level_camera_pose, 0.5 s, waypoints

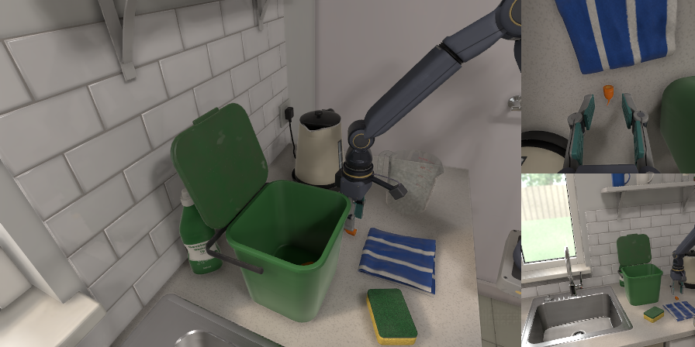R 180 514 554, 0 100 -1, -62 0 -79, 41. Camera 1477, -5 54 84, 100 10 0
R545628389500600499438500421041

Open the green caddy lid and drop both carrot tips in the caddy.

R546637388500600500438500421041
